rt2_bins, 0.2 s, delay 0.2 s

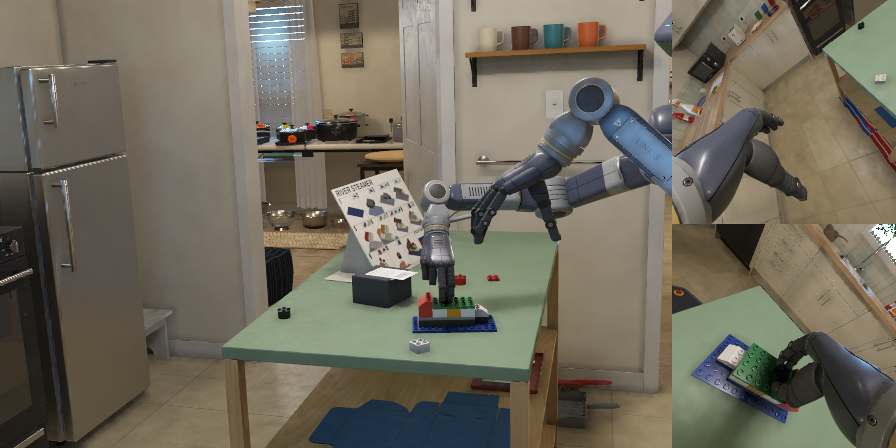R 570 -135 879, 1 0 -100, -14 99 0, 23, tips 15 27 124, 24 66 125, 6 65 125, -10 43 55, -22 42 51. L 412 378 1136, 0 0 -100, -100 0 0, 96, tips 15 12 123, 21 -106 124, 4 -106 125, -13 -107 122, -28 -104 102. Base. Camera 424 1656 1426, 21 -96 -20, -98 -21 -5

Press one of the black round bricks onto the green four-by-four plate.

0 127 128 127 128 128 128 232 128 128 128 128 128 128 128 128 128 128 128 128 128 128 128 128 128 128 128 128 128 0 128 128 128 128 128 128 128 128 128 128 128 128 128 128 128 128 128 128
